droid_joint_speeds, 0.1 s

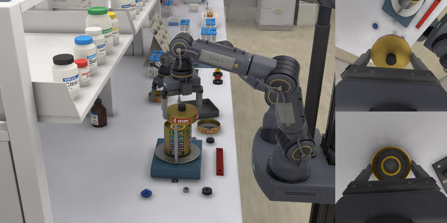R joints 24 55 -11 42 -9 57 1, 639 -545 26, 26 -14 -96, -48 -88 0, 106. L joints 17 16 31 65 -29 104 -56, 455 303 330, 0 0 -100, -89 -46 0, 106. Torso joints 535. Base. Camera 366 1584 937, 10 -90 -43, -99 -10 -1

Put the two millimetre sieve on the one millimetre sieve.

[-0.12, -0.21, -0.03, 0.06, -0.02, 0.18, 0.05, 0.16, 0.00, 0.00, 0.00, 0.00, 0.00, 0.00, 0.00, 0.16, 0.000, 0.000, 0.000, 0.00]
